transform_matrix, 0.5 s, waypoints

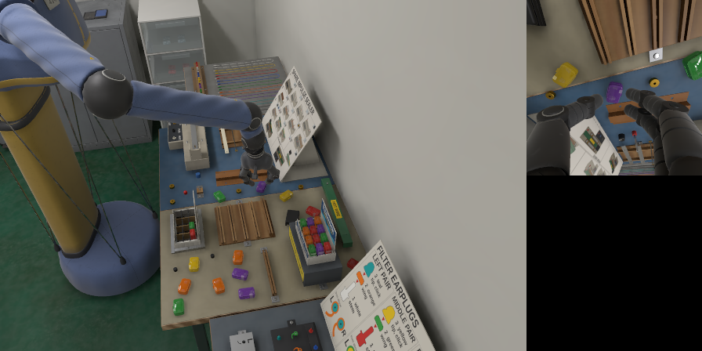R 839 -339 67, 4 29 -96, -99 16 0, 36, tips 0 -30 177, 15 28 179, -15 29 178. Base. Camera 889 -1562 1188, -2 74 -67, 100 0 -3
matrix: -0.150 -0.988 0.042 0.839 -0.945 0.156 0.287 -0.339 -0.289 0.004 -0.957 0.067; gripper: 0.036; thumb: 0.000 -0.030 0.177; index: 0.015 0.028 0.179; middle: -0.015 0.029 0.178
base: 0.000 0.000 0.000

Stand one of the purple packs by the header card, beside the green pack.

matrix: 0.010 -1.000 0.010 0.837 -0.990 -0.009 0.138 -0.347 -0.138 -0.012 -0.990 0.063; thumb: 0.000 -0.031 0.177; middle: -0.015 0.028 0.178
base: 0.000 0.000 -0.001
